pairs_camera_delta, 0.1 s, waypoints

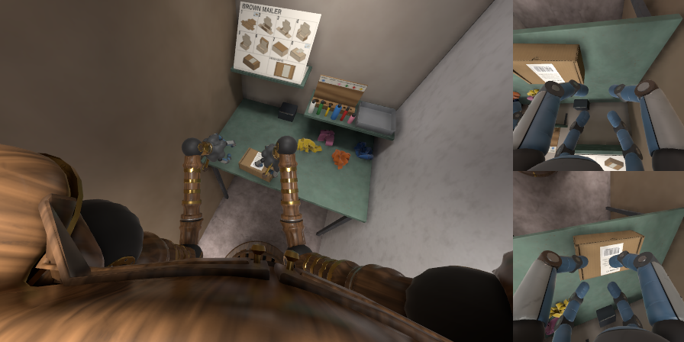R 66 -42 931, -18 19 97, -24 -96 15, 60, tips 0 -40 179, 40 0 179, 0 39 178, -40 0 179. L -170 -124 949, 30 -12 95, -88 36 32, 60, tips 0 40 179, 40 0 179, 0 -39 179, -40 0 179. Base. Head 10 60. Camera 958, 0 -50 -87

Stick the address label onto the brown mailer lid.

R: position x=+41 y=+15 z=-26 rotation rx=+1.9 ry=+6.4 rz=-2.0 grip=+1 thumb thumb_x=+0 thumb_y=+0 thumb_z=+0 index index_x=+0 index_y=+0 index_z=+0 middle middle_x=+0 middle_y=+0 middle_z=+0 ring ring_x=+0 ring_y=+0 ring_z=+0 | L: position x=+0 y=+0 z=+1 rotation rx=+0.6 ry=+0.3 rz=-0.3 grip=-1 thumb thumb_x=+0 thumb_y=+0 thumb_z=+0 index index_x=+0 index_y=+0 index_z=+0 middle middle_x=+0 middle_y=+0 middle_z=+0 ring ring_x=+0 ring_y=+0 ring_z=+0 | base forward=+0 left=+0 turn_left=+0.0 | head pan=-0.8 tilt=-0.6
